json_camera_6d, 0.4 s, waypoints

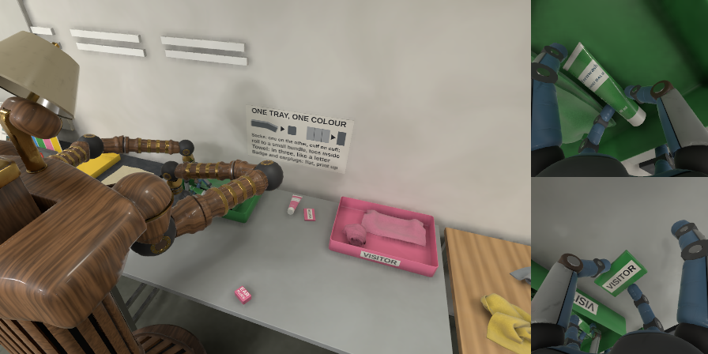R -378 202 1418, 1 80 60, -94 -21 29, 50, tips 0 -34 179, 115 0 177, 0 35 179, -137 0 164. L -388 68 1720, 2 75 66, -35 62 -70, 32, tips 0 26 178, 115 0 177, -1 -26 179, -116 0 177. Base. Camera 1908, -1 -80 -60
{"right": {"position": [-0.378, 0.202, 1.418], "rotation": [-0.354, 0.562, -0.747, -0.935, -0.207, 0.287], "gripper": 0.050, "thumb": [0.000, -0.034, 0.179], "index": [0.115, 0.000, 0.177], "middle": [0.000, 0.035, 0.179], "ring": [-0.137, 0.000, 0.164]}, "left": {"position": [-0.388, 0.068, 1.720], "rotation": [0.937, 0.212, -0.278, -0.349, 0.621, -0.702], "gripper": 0.032, "thumb": [0.000, 0.026, 0.178], "index": [0.115, 0.000, 0.177], "middle": [-0.001, -0.026, 0.179], "ring": [-0.116, 0.000, 0.177]}, "base": [0.000, 0.000, 0.000]}

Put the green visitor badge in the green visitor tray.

{"right": {"position": [-0.377, 0.201, 1.418], "rotation": [-0.354, 0.562, -0.747, -0.935, -0.206, 0.287], "gripper": 0.035, "thumb": [0.000, -0.026, 0.175], "index": [0.115, 0.000, 0.177], "middle": [0.000, 0.024, 0.173], "ring": [-0.137, 0.000, 0.164]}, "left": {"position": [-0.388, 0.071, 1.723], "rotation": [0.935, 0.216, -0.281, -0.354, 0.621, -0.700], "gripper": 0.018, "thumb": [0.000, 0.018, 0.175], "index": [0.115, 0.000, 0.177], "middle": [-0.001, -0.015, 0.173], "ring": [-0.116, 0.000, 0.177]}, "base": [0.000, 0.000, 0.000]}
